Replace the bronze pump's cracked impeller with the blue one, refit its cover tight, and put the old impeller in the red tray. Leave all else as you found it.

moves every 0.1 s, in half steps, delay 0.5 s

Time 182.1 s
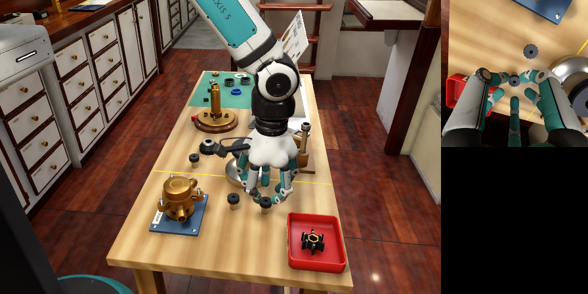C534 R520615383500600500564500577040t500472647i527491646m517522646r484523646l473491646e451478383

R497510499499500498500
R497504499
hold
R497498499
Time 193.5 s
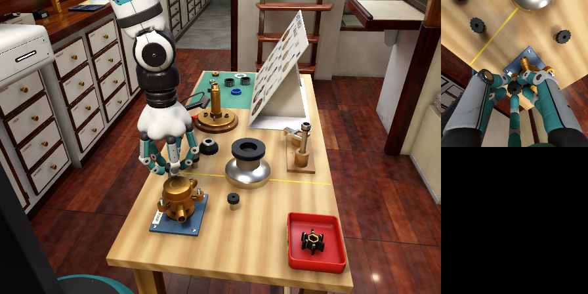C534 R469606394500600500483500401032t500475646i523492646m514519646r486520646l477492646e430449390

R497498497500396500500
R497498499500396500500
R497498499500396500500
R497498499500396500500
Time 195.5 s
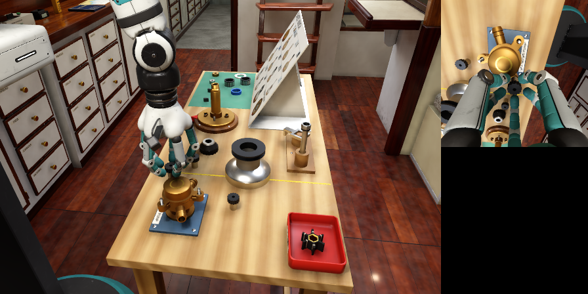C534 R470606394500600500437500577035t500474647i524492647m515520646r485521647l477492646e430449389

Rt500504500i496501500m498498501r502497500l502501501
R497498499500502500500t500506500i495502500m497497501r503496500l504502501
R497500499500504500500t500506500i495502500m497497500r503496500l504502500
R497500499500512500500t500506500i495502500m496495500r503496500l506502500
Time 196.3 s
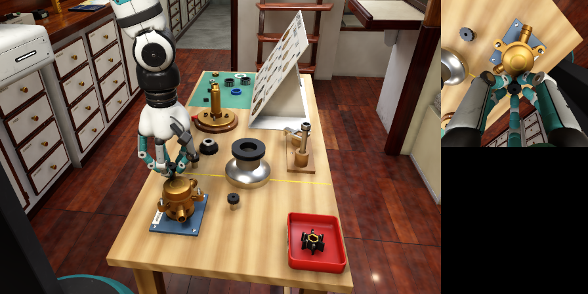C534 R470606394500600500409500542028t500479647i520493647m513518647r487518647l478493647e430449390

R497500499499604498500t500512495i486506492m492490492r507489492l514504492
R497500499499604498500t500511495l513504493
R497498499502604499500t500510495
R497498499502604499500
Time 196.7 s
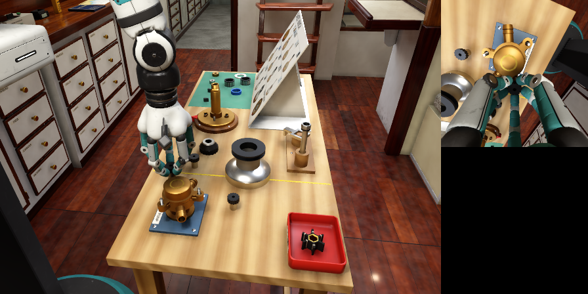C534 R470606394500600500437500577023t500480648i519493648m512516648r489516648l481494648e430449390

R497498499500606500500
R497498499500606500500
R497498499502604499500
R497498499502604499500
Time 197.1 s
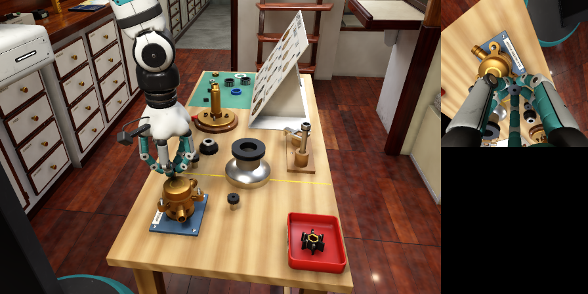C534 R470606394500600500511500599021t500482647i518493647m511515646r489516647l482494647e430450390

R497498499500604500500
R499498498500604500500
R499498498500604500500
R499498498500604500500
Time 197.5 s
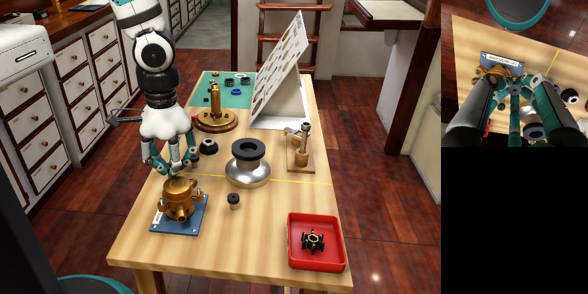C534 R469606394500600500579500561021t500482647i517494647m511515646r489516647l482494647e430450390

R497498499502606499500
R497498499501606497500
R497498499500604500500
R497498499500604500500i488507493r506489493
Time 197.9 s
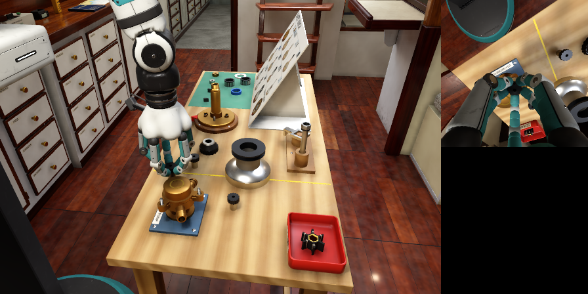C534 R469606394500600500599500486021t500482647i518494647m511515646r489516647l482494647e430450390

R497498499500604500500
R497498499500604500500
R497498497500604500500
R497498497500604500500
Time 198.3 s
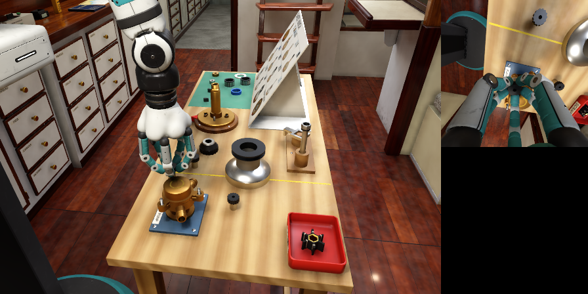C534 R469606394500600500558500419021t500482647i517494647m511515646r489516647l482494647e430450390

R497498497500604500500
R497498497500598500500i488505493m494489493
R497498499500560500500
R497498499500520500500
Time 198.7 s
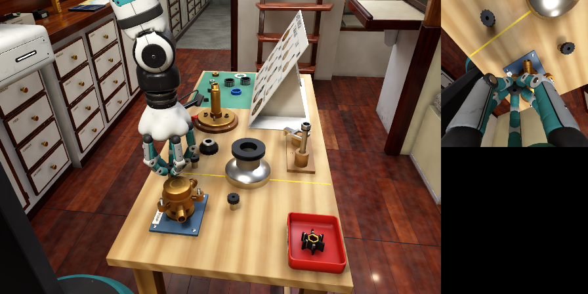C534 R470607394500600500483500401021t500482647i518494647m511516646r489516646l482494647e430450390

Rt500508496i490505494m495491495r505490495l510504494
Rt500506497i492505496m496492496r504492496l509503496
Rt500505498i494504497m497494497r503494497l506502497
Rt500502499i498501499m499498499r501498499l502501499
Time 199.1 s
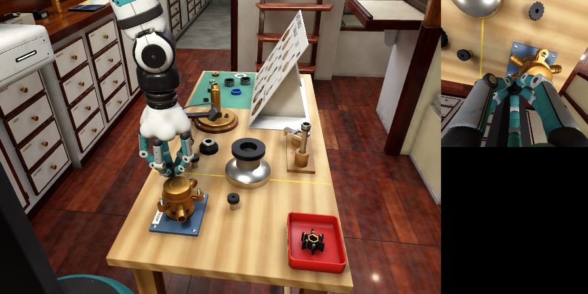C534 R470607394500600500421500438021t500482647i518494647m511515646r489516646l482494647e430450389

R497498497500498500500t500500499i500499500m500500499r500500499l500500499
R497498499500496500500t500499500m500501500r500501500l499500500
R497498499500488500500i501500500
R497498499500452500500t500499500m501501500r499501500l499500500
R497498499500414500500t500497500i503499500m502502500r498502500l497499500
R497498499499398498500t500494499i505498499m504504499r497504499l495498499
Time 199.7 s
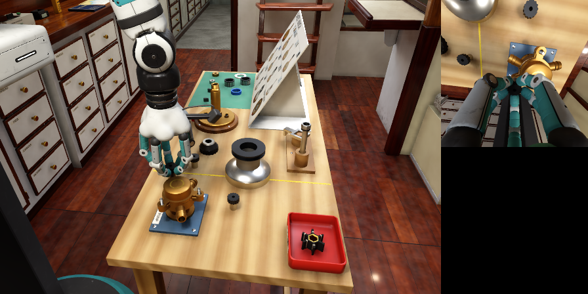C534 R470606394500600500419500441023t500481647i518494647m512516647r489516647l481494647e430450389

R497498499499396498500i504499499m503503500r497504500
R497498499500396500500t500497500r498502500l498499500
R497498499500396500500
R497498499500396500500
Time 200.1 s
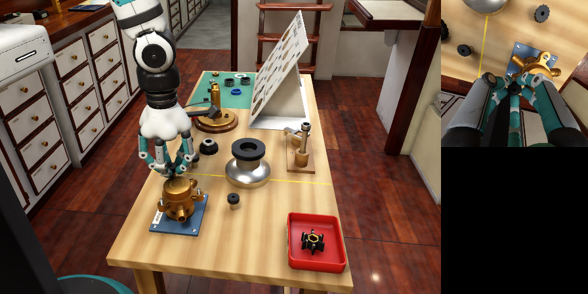C534 R470606394500600500438500422026t500479647i520494647m512518647r488518647l480494647e430450389

R497498499500396500500
R497498499500396500500
R497498497500396500500
R497498499500396500500
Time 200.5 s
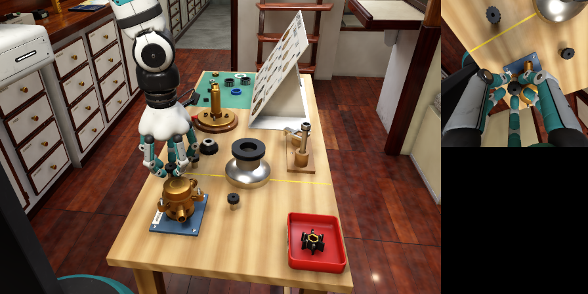C534 R470606394500600500513500401035t500474647i523492646m515521646r485521646l476492646e430450390

R497500499500396500500
R497500499500396500500
R497498499500396500500
R497498499500396500500
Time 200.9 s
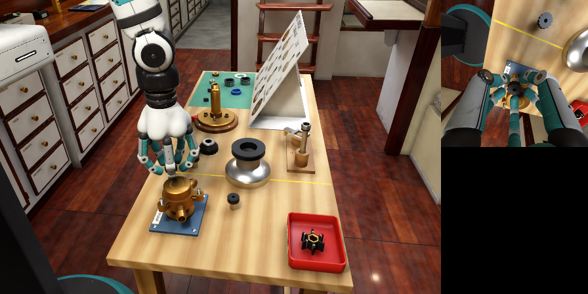C534 R470606394500600500580500440035t500474647i524492646m515521646r485521646l476492647e430450390

R497498499500396500500
R497498499500396500500
R499498498499396498500
R499498498499394498500
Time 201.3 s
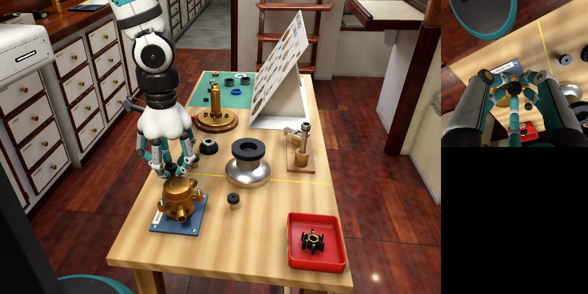C534 R469607394500600500599500515035t500474647i524492646m515521646r485521646l476492647e430450389

R497498499500394500500
R497498499500396500500
R497498499500396500500
R497498499500396500500
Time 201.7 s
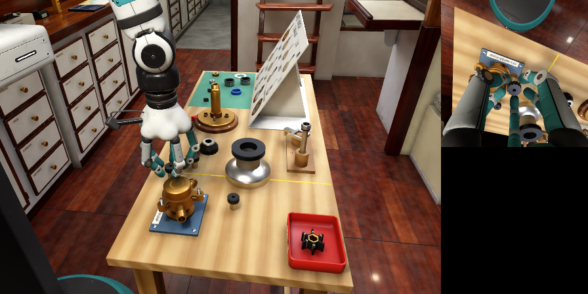C534 R469606394500600500558500581035t500474647i524492646m515521646r485521646l476492647e430450389

R497498499499396498500
R497498499499396498500
R497498499500404500500
R497498499500440500500
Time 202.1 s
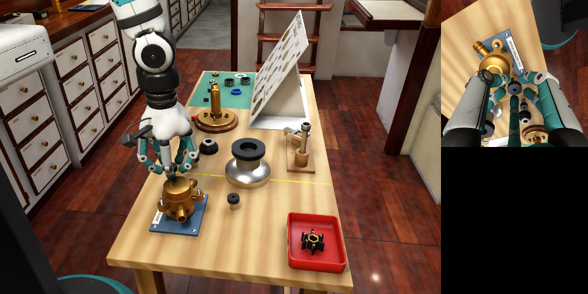C534 R470606394500600500482500598035t500474647i524492646m515521646r485521646l476492647e430450389

hold
hold
hold
Rt500504500i497501500m498498500r502498500l504501500
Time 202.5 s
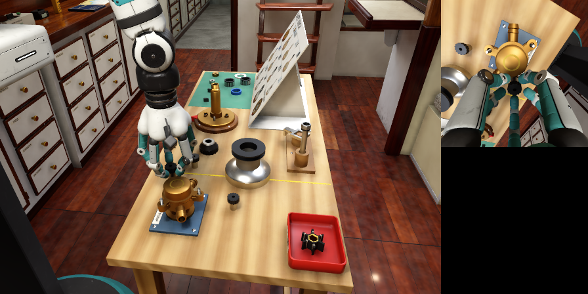C534 R470606394500600500417500556035t500474647i524492646m515521646r485521646l476492647e430450390

R497498499500502500500t500506500i496501500m497496500r503497500l505502500
R497498499500504500500t500506500r503497500l505502500
R497498499500512500500t500506500i496501500m497496500r502496500l505502500
R497498497500548500500t500506499i496501500m497496500r502496500l505502499
R495498497500586500500t500501499i496502500m497496500r502496500l503501499
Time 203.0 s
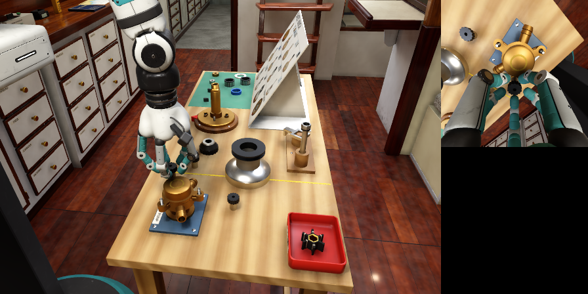C534 R470606394500600500409500541035t500474647i524492646m515521646r485521646l476492647e430450390

R496500499500602500500t500503498i499501499m499498499r501499499
R496500499500604500500t500506497i495502497m496495496r504495497l508502496
R497500499500604500500t500510495i490503494m494492494r506492494l512503493
R497500499500604500500t500511495i488504494m492490494r507490494l514504493
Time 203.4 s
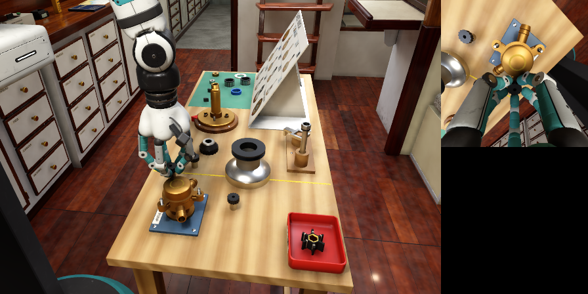C534 R470606394500600500413500549025t500481648i520493647m512517647r488517646l481494647e430450390

R496498499500604500500
R496498499502604499500m492491494
R497498499502606499500
R497498499500606500500
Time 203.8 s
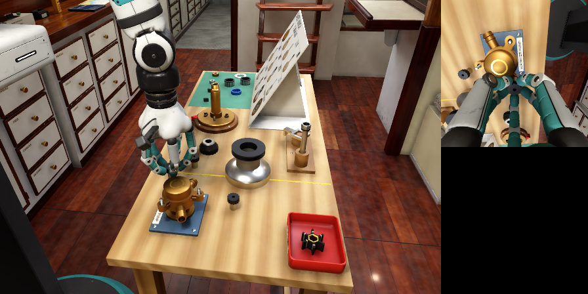C534 R470606394500600500472500596023t500481647i519494646m512515646r488516646l482494647e430450390

R497498499500604500500
R497498499500604500500
R497498499500604500500
R497498499500604500500
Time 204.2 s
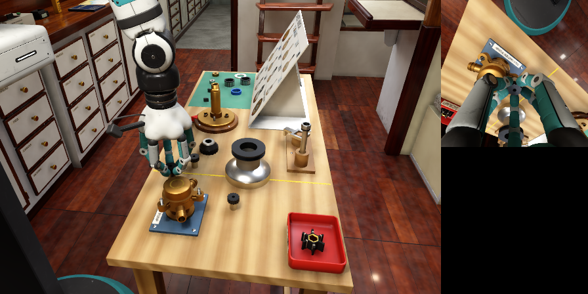C534 R469607394500600500549500587022t500482647i518494646m511515646r489516646l482495647e430450389

R497498499502604499500
R497498499502604499500
R497498499500606500500
R497498499500604500500
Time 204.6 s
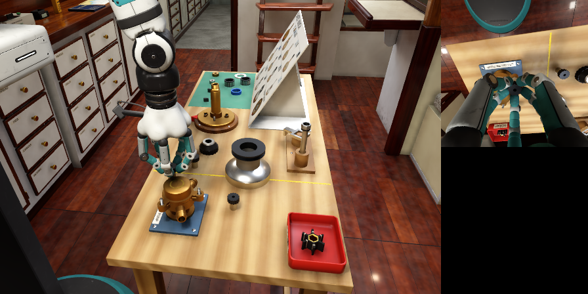C534 R469607394500600500597500525022t500482647i518494646m511516646r489516646l483495647e430450390

R497498499500604500500
R497498499500604500500
R497498499500604500500
R497498499500604500500
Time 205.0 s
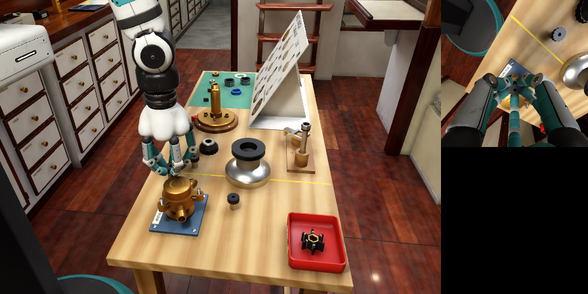C534 R469607394500600500580500440022t500482647i518494646m512516646r489516646l483495647e430450390

R497498497500604500500i488502493m492490493
R497498497499606498500
R497498497499606498500
R497498499500596500500
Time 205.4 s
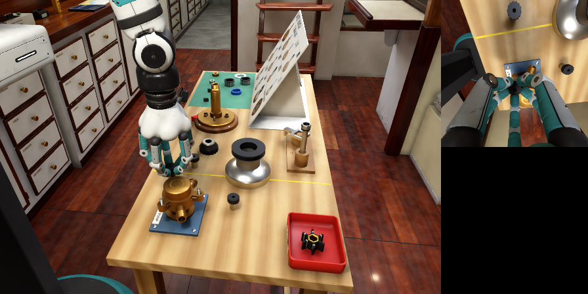C534 R469607394500600500523500403022t500482647i518494646m512516646r489516646l483495647e430450390

R497498497500560500500
hold
Ri489503494m492491494l513503493
R497498497500500500500
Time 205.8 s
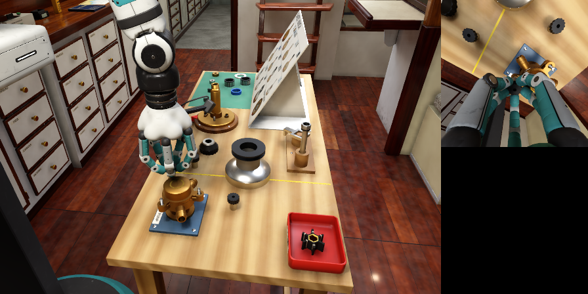C534 R469607394500600500446500416022t500482647i518493646m512515646r489516646l483495647e430450390

hold
Rt500508496i492503496m494493496r504493496l509502495
R497498499500498500500t500503499i497501499m498498499r502498499l503501499
R497498499500496500500t500499500i500499500m501500500r500501500l499500500
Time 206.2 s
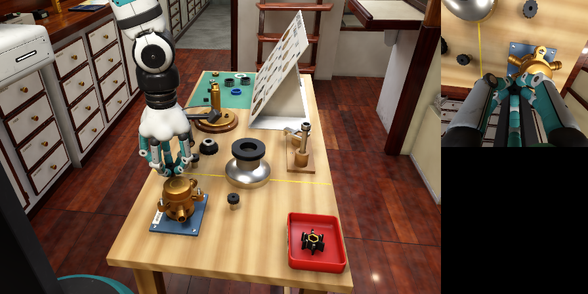C534 R470607394500600500419500441022t500482647i518493646m512515646r489516646l483495647e430450390

R497498497500494500500i500499500
R497498497500486500500t500499500i501499500m500501500r500501500
R497498499500452500500m501501499r499501499l500500499
R497498499500414500500t500497499i503499499m502503499r498502499l498500499
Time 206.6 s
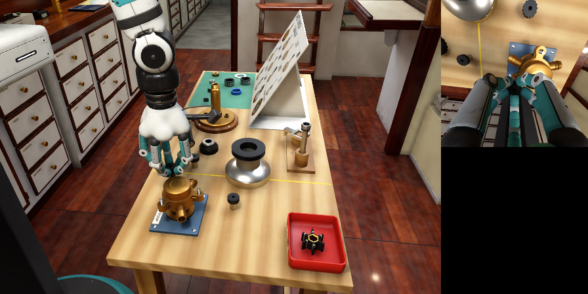C534 R470607394500600500419500442022t500482647i518494646m512515646r489516646l482494647e430450390

R497498499500398500500t500494499i505499500m503504500r497504500l494499499
R497498499500396500500t500494499
R497498499500396500500t500497500i503500501m501502501r499502501l497499500
R497500499500396500500i500500501
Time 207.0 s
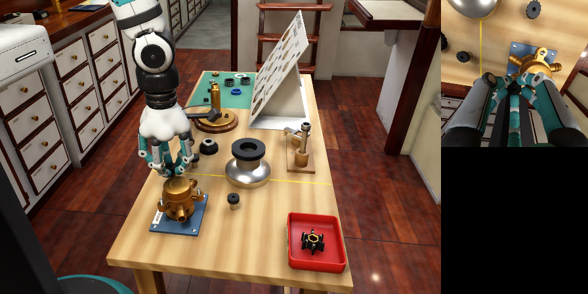C534 R469607394500600500425500433025t500479648i520493646m512516647r488517646l481493647e430450389

R497500499500396500500t500501500
R497498499500396500500
R497496499500396500500
R497498499500396500500
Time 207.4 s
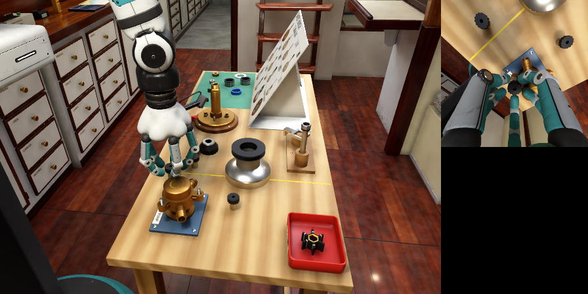C534 R469607394500600500493500400035t500474647i524492646m515520646r485520646l476493646e430450390

R499498498502396499500
R499498498500396500500
R497498499500396500500
R497498499500396500500
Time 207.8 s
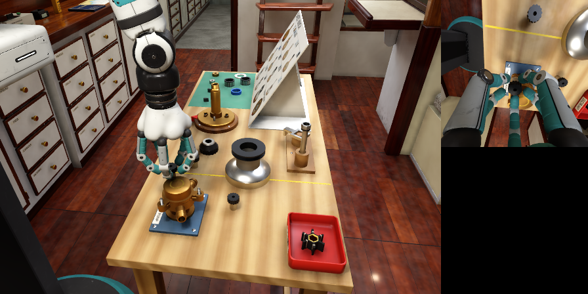C534 R469607394500600500566500425035t500474647i524492647m515520647r485520646l476492646e430450390

R497498499500396500500
R497498499500396500500
R497498499500396500500
R497498499500396500500
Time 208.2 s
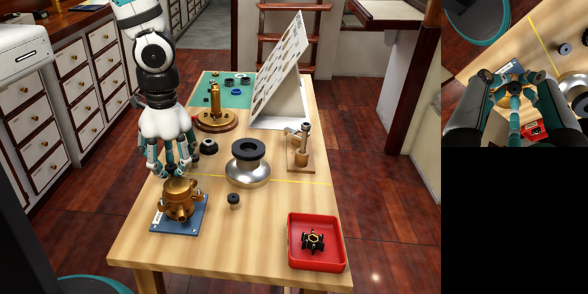C534 R469607394500600500600500495035t500474647i524492647m515520647r485520646l476492646e430450390

R497500499500396500500
R497500499500396500500
R497498499500396500500
R497496499499396498500
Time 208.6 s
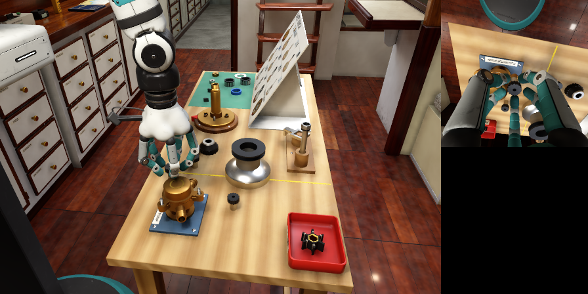C534 R469607394500600500573500568035t500474647i524492647m515520647r485520646l476492646e430450390

R497498499499396498500
R497498499500396500500
R497498499500394500500
R497498499500402500500
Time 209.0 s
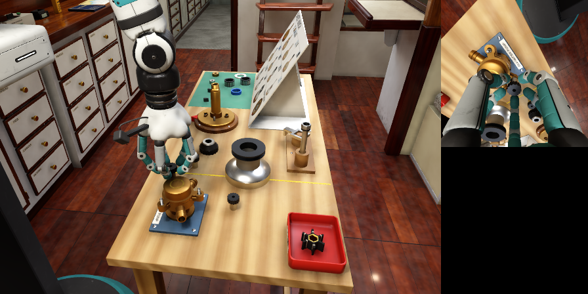C534 R469607394500600500502500600035t500474647i524492647m515520647r485520646l476492646e431450390

R497498499500440500500
hold
hold
hold
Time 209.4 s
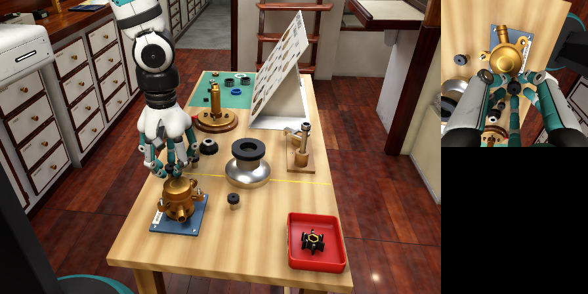C534 R469607394500600500430500571035t500474647i524492647m515520647r485520646l476492646e430450390

Rt500504500i496502499m498497500r502497500l503501500
R497498499500502500500t500505500i494502499m497496500r502496500l504501500
R497498499500504500500t500505500m497496500r503496500
R497498499500512500500t500505500i495502500m497496500r503496500l504501500
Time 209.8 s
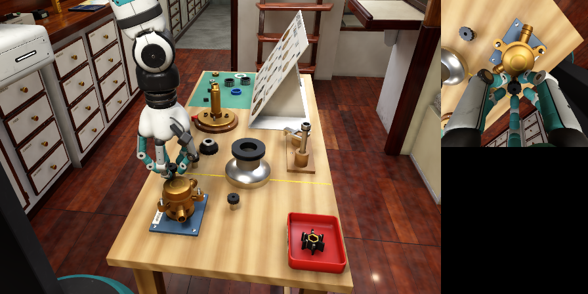C534 R469607394500600500409500541035t500474647i524492647m515520647r485520646l476492646e430450390

R497498499500548500500t500505500i500501500m497496500r503496500l504501500
R497500499502586499500t500500499i501500500m497496500r501498500
R497500499502602499500t500502499i498501499m499498499l501500500
R497500497500604500500t500508496i489504495m493492494r505492495l508503496
R497500499500604500500t500515493i481506490m488486489r510485490l516505491
